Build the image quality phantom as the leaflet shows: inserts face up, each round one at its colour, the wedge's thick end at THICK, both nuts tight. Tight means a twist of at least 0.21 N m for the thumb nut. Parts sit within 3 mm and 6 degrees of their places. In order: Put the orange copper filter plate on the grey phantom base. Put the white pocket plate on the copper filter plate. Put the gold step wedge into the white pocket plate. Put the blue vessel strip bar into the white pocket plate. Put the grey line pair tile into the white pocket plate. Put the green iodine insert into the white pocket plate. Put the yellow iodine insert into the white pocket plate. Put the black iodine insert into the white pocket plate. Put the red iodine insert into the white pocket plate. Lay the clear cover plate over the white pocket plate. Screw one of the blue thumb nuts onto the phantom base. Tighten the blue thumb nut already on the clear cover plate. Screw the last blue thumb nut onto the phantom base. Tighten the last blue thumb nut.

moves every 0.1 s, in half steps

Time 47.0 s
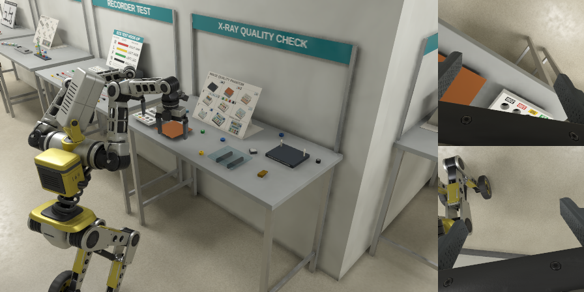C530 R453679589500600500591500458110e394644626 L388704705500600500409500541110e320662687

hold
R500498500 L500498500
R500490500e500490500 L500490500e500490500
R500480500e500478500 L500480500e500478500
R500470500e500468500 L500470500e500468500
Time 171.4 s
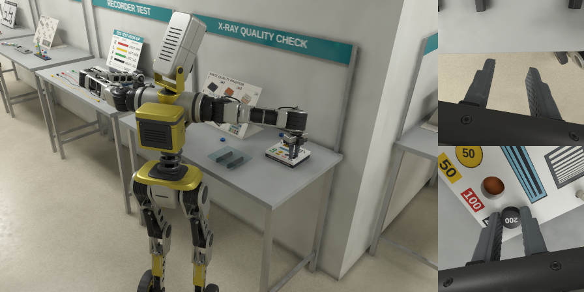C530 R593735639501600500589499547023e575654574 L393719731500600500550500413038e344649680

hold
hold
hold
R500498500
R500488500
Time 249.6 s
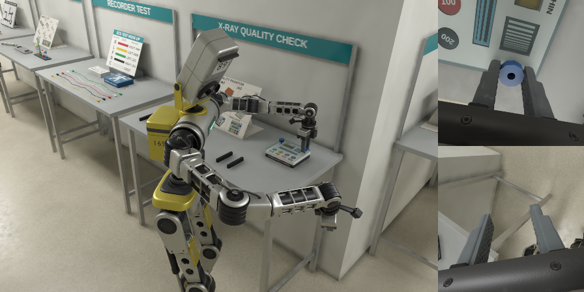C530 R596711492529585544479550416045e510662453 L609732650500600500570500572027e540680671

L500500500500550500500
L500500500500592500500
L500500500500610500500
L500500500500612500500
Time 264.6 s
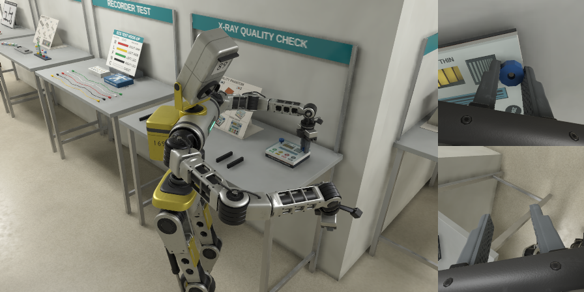C530 R596711492529585544479550416045e510662453 L609732650500600500523500403026e540676673

L502500500500614500500
L502500500500614500500
L502500500500616500500
L502500500500616500500
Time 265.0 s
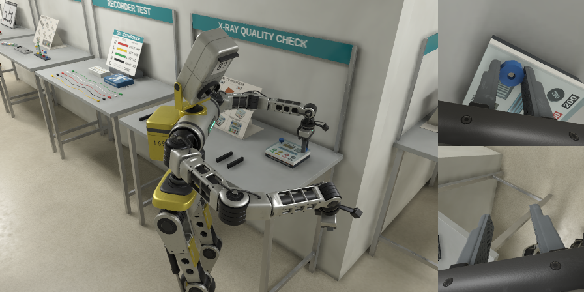C530 R596711492529585544479550416045e510662453 L609733650500600500440500420026e541674673

L502500500500608498500
L502500500500568498500
hold
hold
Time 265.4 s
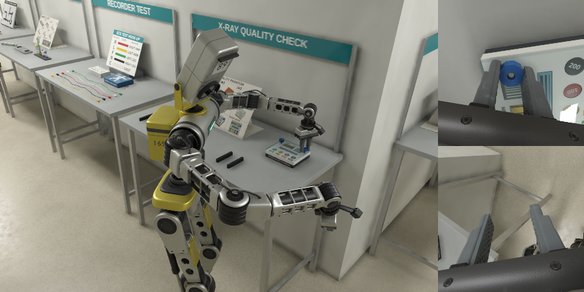C530 R596711492529585544479550416045e510662453 L609733650500600500408500461026e541674673

L500500500500500500500
hold
L500500500500506500500
L502500500500540500500
L502500500500576500500
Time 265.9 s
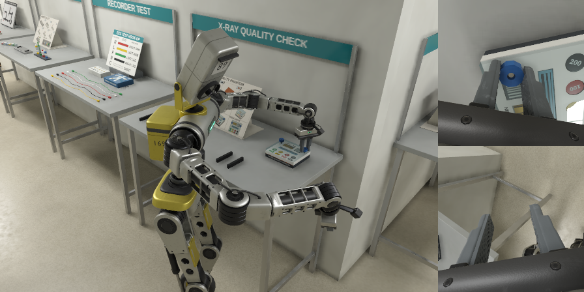C530 R596711492529585544479550416045e510662453 L609733650500600500404500473026e541674673

L502500500500592500500
L502500500500588500500
L502500500500556500500
hold
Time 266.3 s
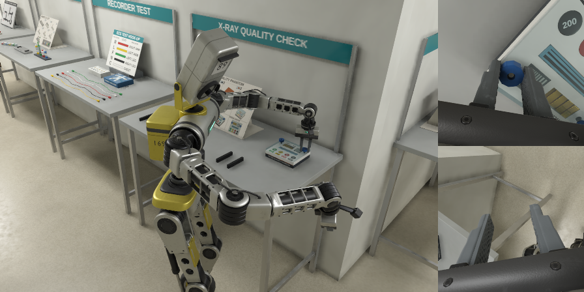C530 R596711492529585544479550416045e510662453 L609733650500600499405500531026e541673673

L500500500500504500500
hold
L500500500500506500500
L502500500500526500500
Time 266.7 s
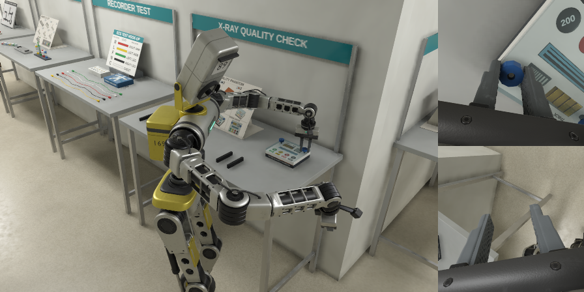C530 R596711492529585544479550416045e510662453 L609733650500600499406500533026e541673673

L502500500500544500500
L502500500500532500500
L500500500500512500500
hold
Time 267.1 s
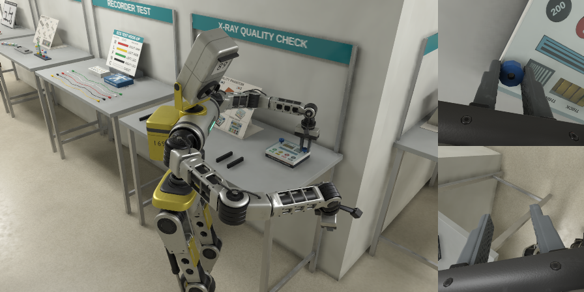C530 R596711492529585544479550416045e510662453 L609733650500600499414500552026e541673673

hold
L500500500500502500515
hold
hold
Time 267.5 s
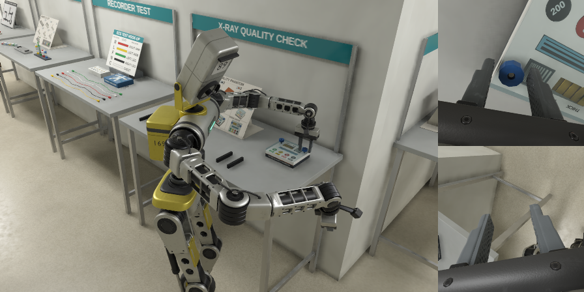C530 R596711492529585544479550416045e510662453 L609733650500600499415500552040e541673673

hold
L500492500
L500474500
L498452498
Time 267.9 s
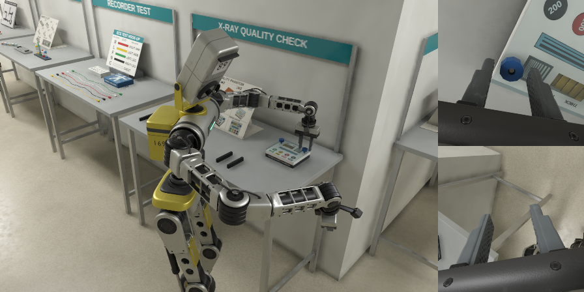C530 R596711492529585544479550416045e510662453 L609729650500600499415500552040e541672674

L492430495
L475414486
L451404472
L439416465
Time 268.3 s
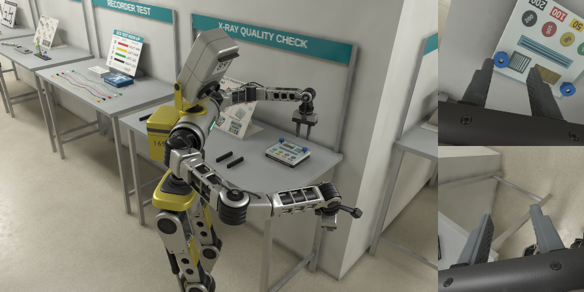C530 R596711492529585544479550416045e510662453 L604712647500600499415501552040e539666677

L439440467
L456468476
L479488488
hold
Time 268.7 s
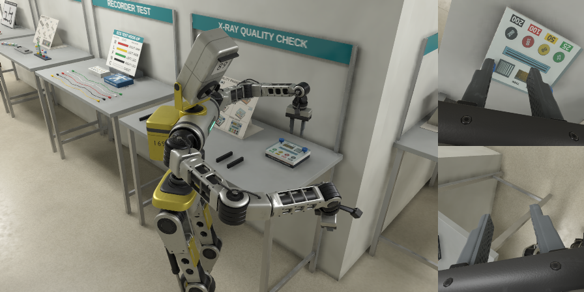C530 R596711492529585544479550416045e510662453 L594703642500600500415500552040e535663681

hold
hold
hold
hold
